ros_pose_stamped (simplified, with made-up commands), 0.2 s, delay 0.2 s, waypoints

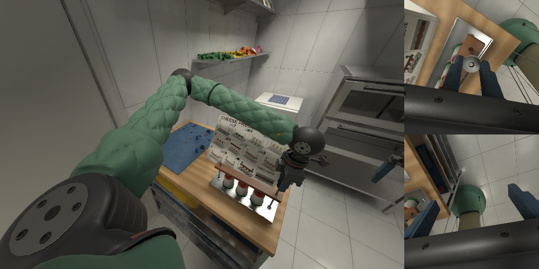R 669 -216 1200, 0 0 -100, 0 -100 0, 110. L 563 44 1092, 0 0 -100, -92 -38 0, 27. Base. Head 42 34. Camera 130 57 1542, 61 55 -57, 67 -74 -1
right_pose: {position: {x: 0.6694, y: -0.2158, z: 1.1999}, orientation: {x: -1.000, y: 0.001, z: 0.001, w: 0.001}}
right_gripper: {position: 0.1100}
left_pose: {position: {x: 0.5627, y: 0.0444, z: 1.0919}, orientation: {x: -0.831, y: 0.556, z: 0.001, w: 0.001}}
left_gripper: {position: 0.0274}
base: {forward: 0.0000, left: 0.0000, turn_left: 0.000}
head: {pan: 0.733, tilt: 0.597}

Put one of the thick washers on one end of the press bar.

right_pose: {position: {x: 0.6701, y: -0.2153, z: 1.1996}, orientation: {x: -1.000, y: 0.001, z: 0.001, w: 0.000}}
left_pose: {position: {x: 0.5634, y: 0.0442, z: 1.0772}, orientation: {x: -0.832, y: 0.556, z: 0.002, w: -0.001}}
left_gripper: {position: 0.0216}
base: {forward: -0.0007, left: -0.0002, turn_left: 0.000}
head: {pan: 0.730, tilt: 0.598}
